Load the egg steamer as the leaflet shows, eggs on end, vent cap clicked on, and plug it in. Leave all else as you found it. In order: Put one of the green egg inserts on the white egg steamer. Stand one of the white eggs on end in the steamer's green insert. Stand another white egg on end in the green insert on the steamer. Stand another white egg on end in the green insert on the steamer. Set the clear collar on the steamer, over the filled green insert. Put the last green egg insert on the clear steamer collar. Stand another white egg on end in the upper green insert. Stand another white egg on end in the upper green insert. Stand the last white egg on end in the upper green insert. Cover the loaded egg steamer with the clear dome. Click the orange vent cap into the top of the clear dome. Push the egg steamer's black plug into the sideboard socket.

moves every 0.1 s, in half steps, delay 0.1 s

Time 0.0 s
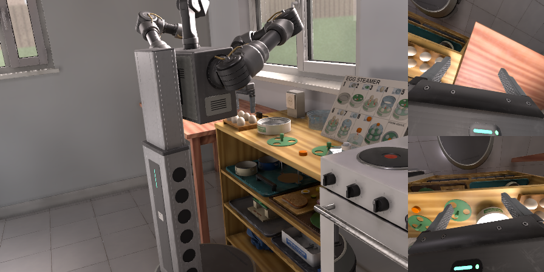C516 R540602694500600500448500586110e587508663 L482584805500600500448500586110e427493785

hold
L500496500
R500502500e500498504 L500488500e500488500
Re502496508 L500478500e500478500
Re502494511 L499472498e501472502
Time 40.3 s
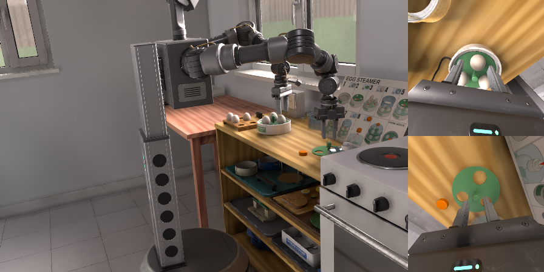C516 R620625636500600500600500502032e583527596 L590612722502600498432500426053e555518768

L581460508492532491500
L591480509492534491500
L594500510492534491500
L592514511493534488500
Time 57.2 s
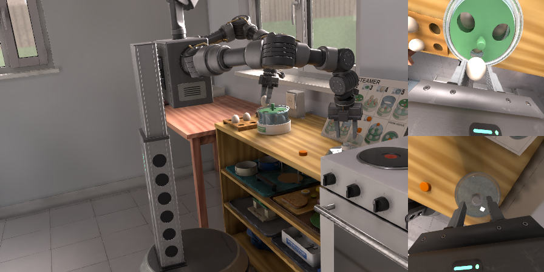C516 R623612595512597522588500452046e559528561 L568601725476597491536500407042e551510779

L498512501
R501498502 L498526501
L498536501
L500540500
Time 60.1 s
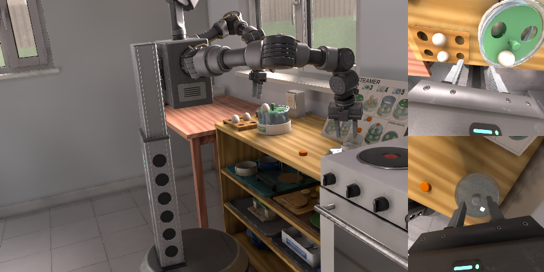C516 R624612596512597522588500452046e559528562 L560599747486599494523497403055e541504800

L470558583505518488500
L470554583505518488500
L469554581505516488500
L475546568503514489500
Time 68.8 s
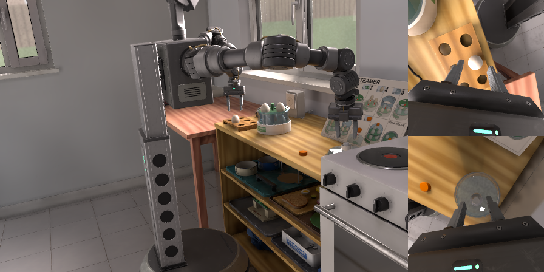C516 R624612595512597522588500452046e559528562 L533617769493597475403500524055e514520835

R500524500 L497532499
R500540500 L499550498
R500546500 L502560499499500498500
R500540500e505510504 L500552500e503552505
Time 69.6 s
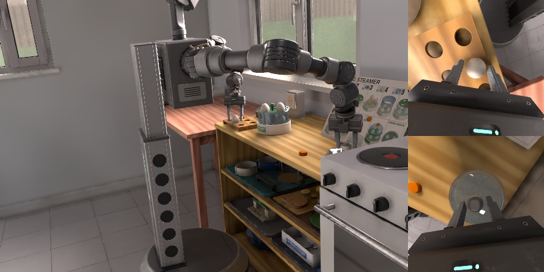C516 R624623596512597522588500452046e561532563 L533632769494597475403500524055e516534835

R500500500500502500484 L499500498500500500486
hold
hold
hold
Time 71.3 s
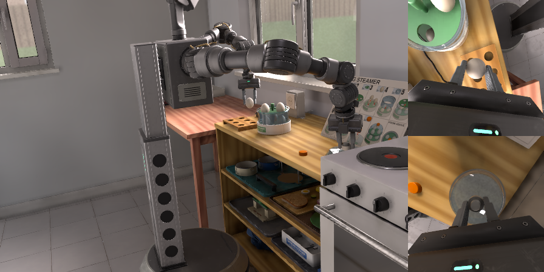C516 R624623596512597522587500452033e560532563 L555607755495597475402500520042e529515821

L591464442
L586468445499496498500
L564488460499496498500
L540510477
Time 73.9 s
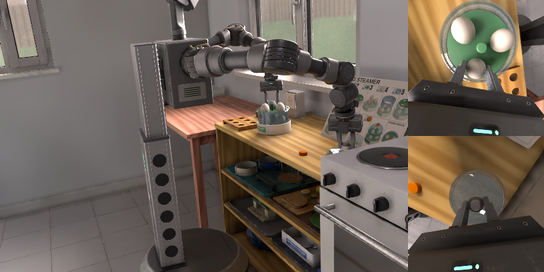C516 R624623596512597522587500451033e560532563 L579611739496597474401500515049e545519801

R500498500 L498498501
R499486503 L498486501
R499468505 L499470503
R493440520 L497444511501494502500
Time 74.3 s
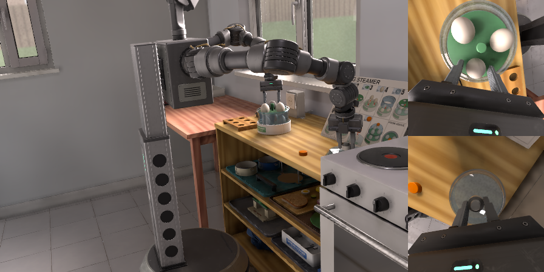C516 R624623595512597522587500451033e560531562 L579610739496597474401500515055e544519801

R486420539 L495424526503486505500
R477420563 L491432547506468510500
R471436580 L489460567507450517500
R469452593 L490488578508440518500
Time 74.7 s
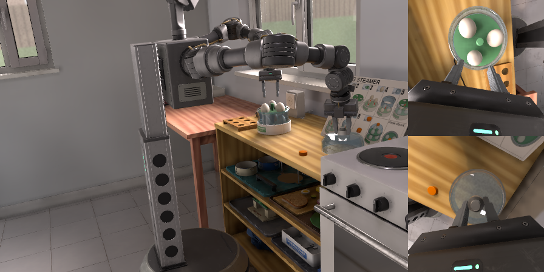C516 R621608603513597522587500451033e558526562 L578597744496597476400496502055e540510805

R469464597e518472522 L490510582509438520500
R467470601 L490524582511436519500
R464472600 L488530579511436519500
R462472601 L489534576512436516500
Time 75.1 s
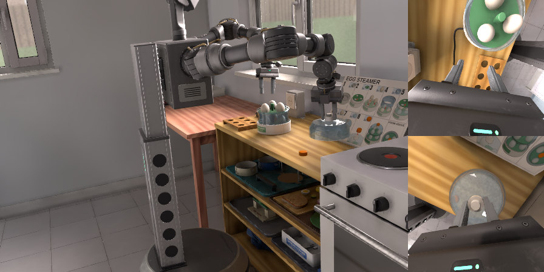C516 R614600623513597522587500451033e562521566 L576597761492598480411484458055e535512813

R464474600 L488538574512438516500
R466474599 L490540573514438515500e486522524
R466474599 L492542572514438515500e489522520
R465474602 L490540573514436512500e487526522
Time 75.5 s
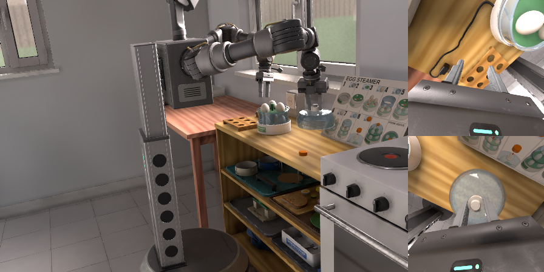C516 R607594645513597522587500451033e570516576 L574605777489598484442480421055e532517819

R465474602 L487542573514436512500e488524519
R464472600 L490540573516438511500e491512512
R464472600 L490540573516436511500e495512508
R465474597 L491540568516438511500
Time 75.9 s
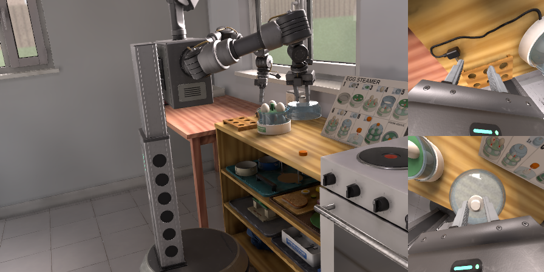C516 R599589667513597522587500451033e578510593 L572614793486598488487486402055e529522823

R466474599 L491544563515440510500
R465472602e514468599 L492540546513452506500
R464474600e507466598 L495532524509468504500
R464472600 L500520507506484503500
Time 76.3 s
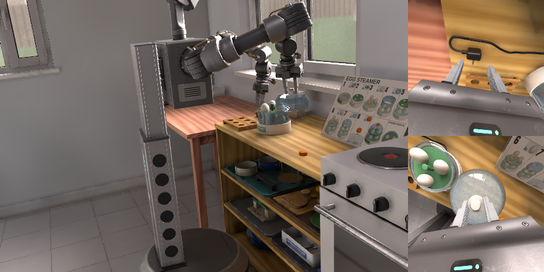C516 R592584688513597522587500451033e583503613 L570623806483598492529497404055e529527825

R466472596 L500506500
R466474596
R463476599
R464484600
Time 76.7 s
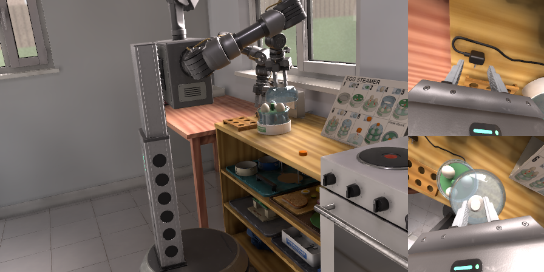C516 R585578709512597522587500451033e582498634 L570625807482598494536501407055e529529824

R466496596
R477514567
R487526533e496512537
R496522509e501508513
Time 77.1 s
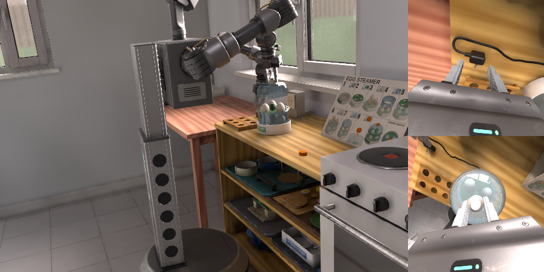C516 R578577728513597522587500451033e579497654 L570625807482598493536500407055e529529824

hold
R499500498
hold
hold
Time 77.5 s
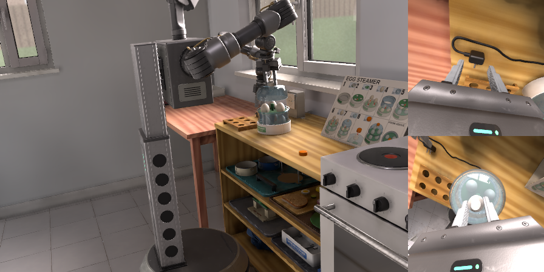C516 R578580729512597523587500451033e579499656 L570625807482598494536500407055e530529824

hold
R501510497 L499516498
R500524496 L500534500
R501544497 L500540500
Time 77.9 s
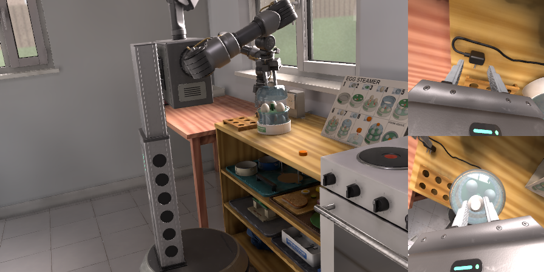C516 R578581729513597522587500451033e580499656 L570626807482598493536500407055e530530824

R502558499 L500534500
R500552500 L500520500
R500536500
R499522498 L499498498
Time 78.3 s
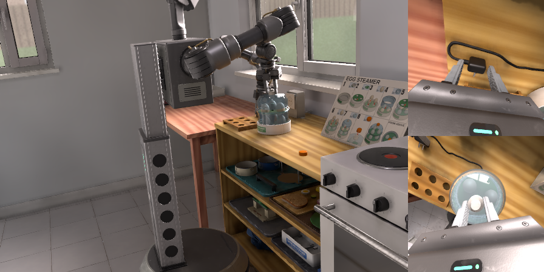C516 R578592729512597522587500452033e582506657 L570633807482598493536500407055e531535823

R499514498
hold
hold
hold
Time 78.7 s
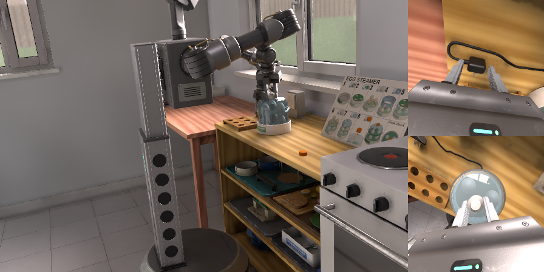C516 R578595729512597523587500452033e583509657 L570633807482598493536500407055e531535823

L500500500499500498476
hold
L500500500500500500500
hold
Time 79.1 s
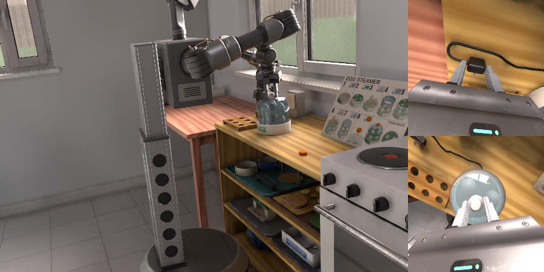C516 R578595729512597522587500451033e583509657 L570633807483598493536500407039e530535824

hold
hold
R498500501500500500513
hold
hold
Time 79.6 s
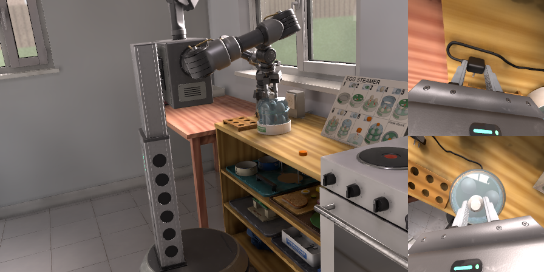C516 R578595729512597522587500451033e583509657 L570633807482598493536500407039e531535823

hold
R500492500 L497490499
R499476498 L499476498500498500500
R501450495 L501460497497486499500
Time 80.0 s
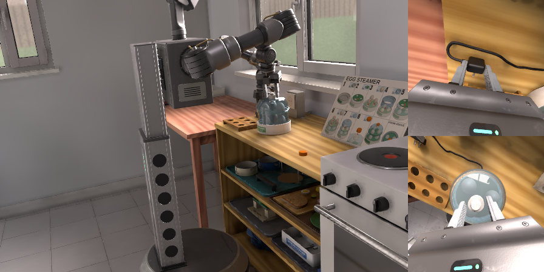C516 R578595729512597522587500452046e583509658 L570633807482598493536500407039e530534824

R502424487 L504452495491464501500
R505428465498500501504 L508454490487448501500
R509464429495500503500e500468437 L510466489484440500500
R514506406493500504500 L512476488482436501500
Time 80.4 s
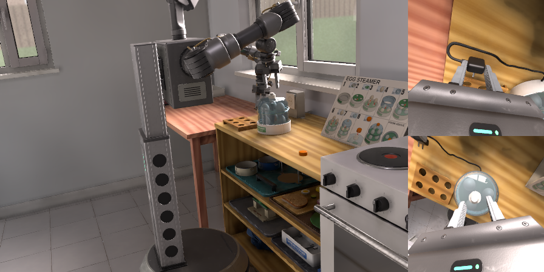C516 R578582726512597522587500451046e581500652 L571624806485598484556495417039e527531827

R515532400493500504500 L512482488480436502500
R516546402493500504500 L513484487479436503500
R514550406493500504500 L513486487475436505500
R512550407492500502500 L516490488474438506500
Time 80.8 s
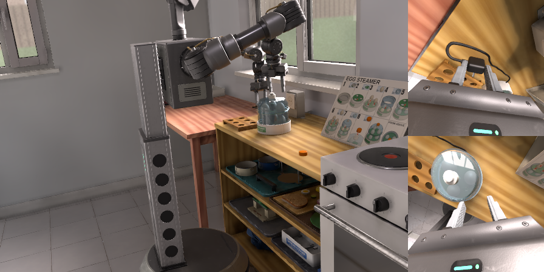C516 R581587706510598518587500451050e584502636 L574620803495594466587487453039e519535834

R512550407492500502500 L516494488470440508500
R514550406493500504500e503528426 L518496487468442509500
R514550406493500504500 L518496487468444512500
R514550406493500504500 L518496487466446513500
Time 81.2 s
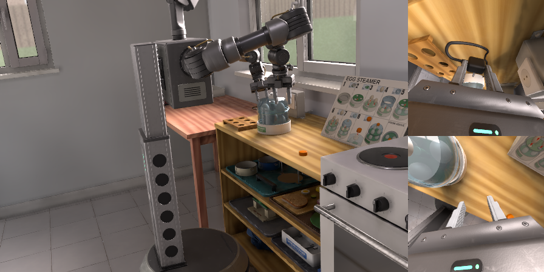C516 R584597686507599513587500451050e586509620 L577618801509585448599488498039e510542839

R514550406493500504500 L518498487463446515500
R516550405493500504500 L520498486460448519500
R514548406493500504500 L520498486459452522500e474536506
R514550406492500502500e482528434 L520496486458454523500
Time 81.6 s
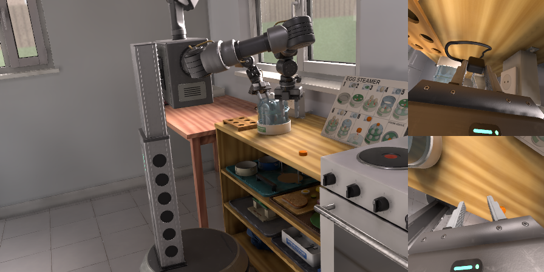C516 R587608666504600508588500452050e584517604 L581618798523571433592506538039e504551842

R514550406492500502500e480528438 L518496487456456524500
R515548407493500504500e477528437 L519496489455458526500
R513548409495500503500e473530439 L519498489452460528500
R512542421495500503500 L521498488450464529500
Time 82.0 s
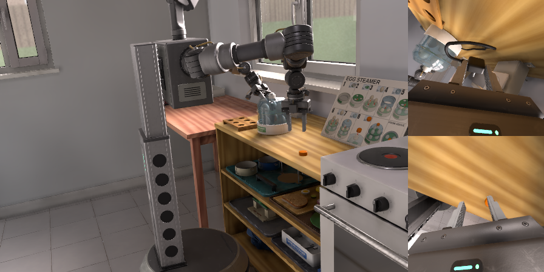C516 R590619646502600503588500452050e580524590 L585617795535554423572537558039e499560842

R508530442 L521498488449468532500
R507514468497500499500 L521496488450472534500
R502506487497500499500 L519496489449476535500
L519498489446480534500
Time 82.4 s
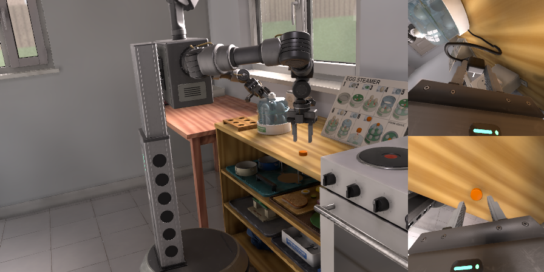C516 R592625633500600501588500452050e576528581 L589617793543536417548568555039e497570839

L519498489446482534500
L519496489447484536500
L520496491450484534500
L517498493458486527500
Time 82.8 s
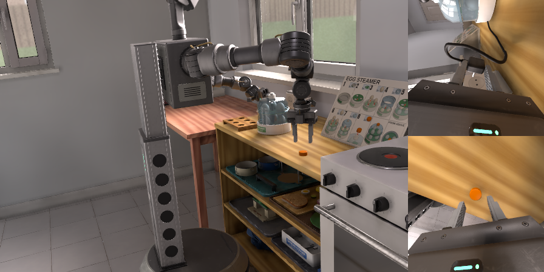C516 R592626633500600500588500452050e576528582 L594616790549513414517596524039e498581833

L511498496469490518500
L508498498481494511500
hold
hold
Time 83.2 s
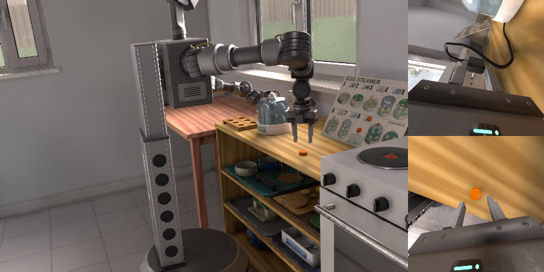C516 R592626633500600500588500452050e576528582 L596616789555500416500600501039e498588829

hold
R500514500
R500530500
R500548500
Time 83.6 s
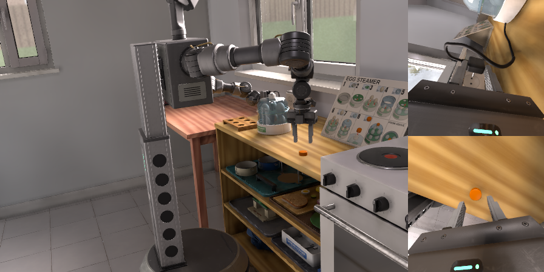C516 R592626633500600500588500452050e576529582 L597616789555500416500600500039e498588828

R500558500
R500550500
R500532500
hold
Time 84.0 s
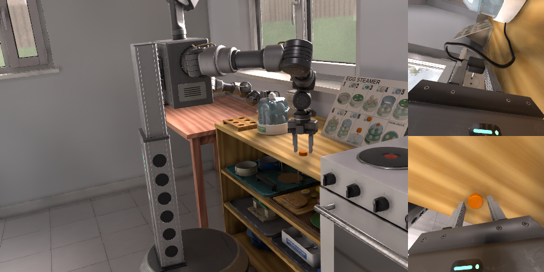C516 R592637633500600500588500452050e577535584 L597616789555500416500600500039e498588829

R498504501
R500500500
R500500500500500500476
hold
hold
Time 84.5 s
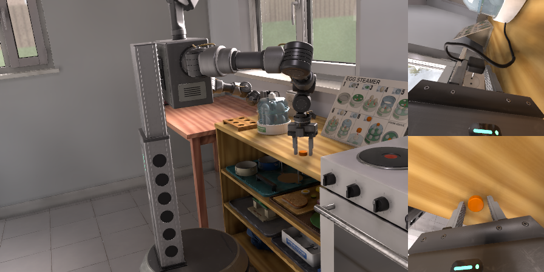C516 R592639633500600500588500452050e578537584 L597616789555500416500600500039e498588828

hold
hold
hold
R500490500
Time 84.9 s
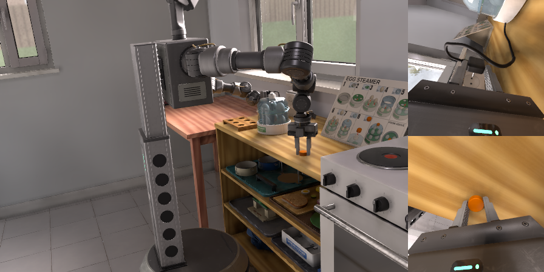C516 R592639633500600500588500452033e578537584 L597616789555500416500600500039e498588828

R499472503
R497448518500500500490
R492428542e511450523
R489424567e522446550
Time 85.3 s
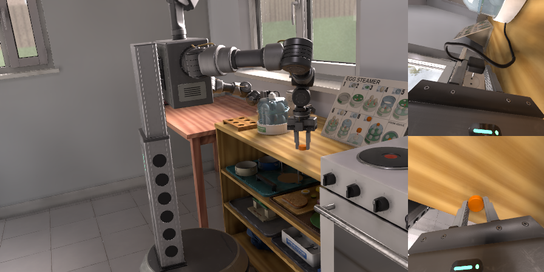C516 R592631636500600500588500452033e577533584 L597616789555500416500600500039e498588828

R486434587e529454569
R484444595e530460578
R485448600
R485450600
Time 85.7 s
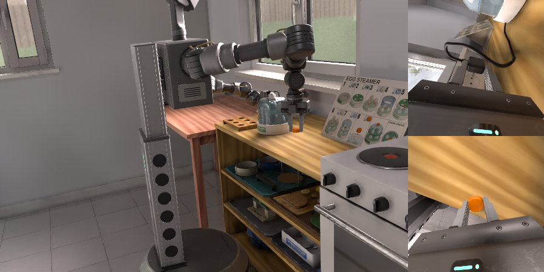C516 R589619651500600500588500452032e583523597 L597616789555500416500600500039e498588829

R485452600
R484450602
R484452602e503450600
R485452600e493440599
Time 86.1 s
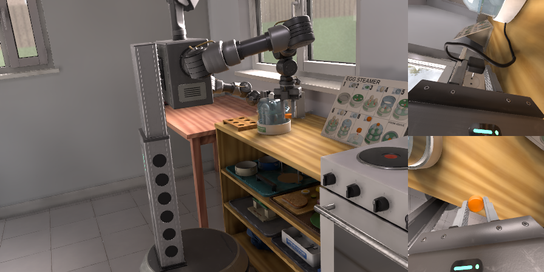C516 R586607676500600500588500452032e587516617 L597616789555500416500600500039e498588829

R484452598e489448595
R483450601
R485450600
R485452597
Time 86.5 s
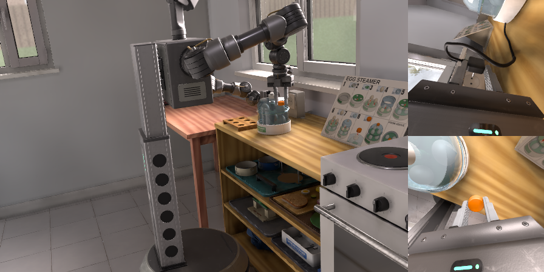C516 R582597697500600500588500452032e585505638 L597616789555500416500600500039e498588829

R485452600
R485452600e464468589
R484452598e451456590
R486466583e455468578
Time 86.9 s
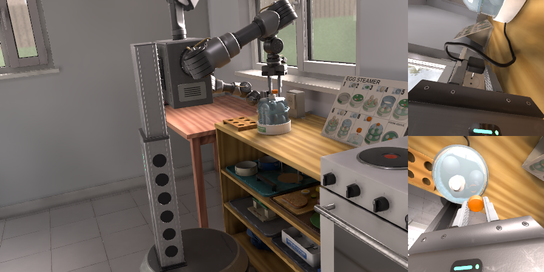C516 R580588715500600500588500452032e579499657 L597616789555500416500600500039e498588829

R490494554e475494552
R497510530
R501508509 L501500497
hold
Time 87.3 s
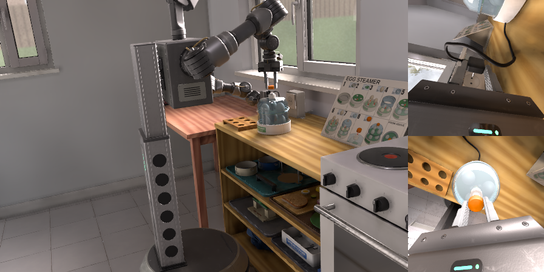C516 R578585729500600500588500452032e573496669 L597616789555500416500600500039e498588829

R499500498
hold
R500506500
R502516499
